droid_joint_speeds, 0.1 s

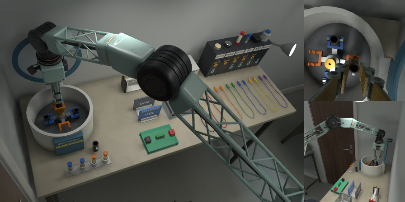R joints -36 60 52 0 68 -54, 868 606 996, -1 0 -100, 100 0 -1, 26. Torso joints 156. Base. Camera 95 651 1997, 50 -36 -79, -39 -91 16

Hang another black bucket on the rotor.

[0.00, 0.05, 0.04, 0.00, -0.09, 0.00, 0.90, 0.000, 0.000, 0.000, 0.00]
